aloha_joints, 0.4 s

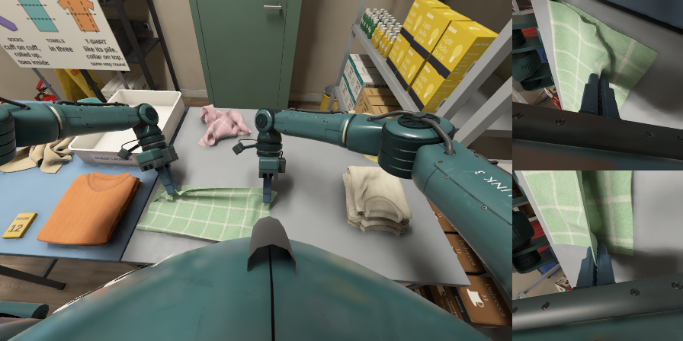R joints 76 3 -103 55 114 -93 -41, 410 -9 852, -59 0 -81, 81 1 -59, 2. L joints 83 38 -118 62 133 -88 -77, 424 262 852, -59 -32 -74, 80 -11 -59, 2. Torso joints 427. Base. Head 3 51. Camera 105 4 1349, 63 3 -78, 5 -100 0
[1.444, 0.670, -2.068, 1.086, 2.313, -1.542, -1.350, 0.02, 1.323, 0.052, -1.803, 0.953, 1.997, -1.627, -0.710, 0.02, 0.427, 0.000, 0.000, 0.000, 0.052, 0.892]

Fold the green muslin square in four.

[1.417, 0.632, -2.061, 1.009, 2.315, -1.565, -1.378, 0.01, 1.306, 0.021, -1.802, 0.870, 1.990, -1.644, -0.757, 0.00, 0.427, 0.000, 0.000, 0.000, 0.052, 0.892]
